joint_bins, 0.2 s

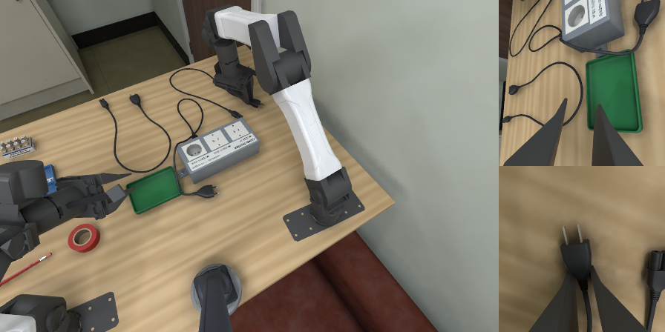R joints 7 50 59 76 96 -30, 475 -286 13, -8 -12 -99, -61 79 -5, 18. L joints 28 -40 156 15 75 103, 263 94 115, 53 -58 -63, -70 13 -71, 30. Camera -97 -28 631, 48 -22 -85, -41 -91 0

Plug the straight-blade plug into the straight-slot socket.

128 110 152 113 123 136 58 128 128 128 128 128 128 102
